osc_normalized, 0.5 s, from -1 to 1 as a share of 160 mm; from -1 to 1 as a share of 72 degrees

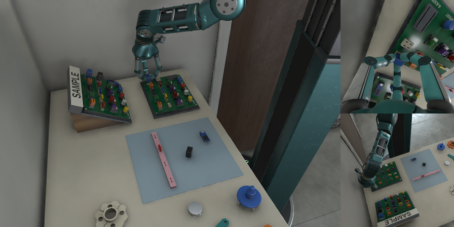R 417 -153 806, -2 4 -100, -37 93 4, 12, tips 0 -13 151, 14 8 151, -13 7 152. Base. Camera 275 686 1370, 5 -74 -67, -100 -6 0

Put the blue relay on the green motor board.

[-0.002, 0.001, 0.025, 0.000, 0.000, 0.000, 1.00, 0.000, 0.000, 0.000, 0.000, 0.000, 0.000, 0.000, 0.000, 0.000, 0.000, 0.000, 0.000]
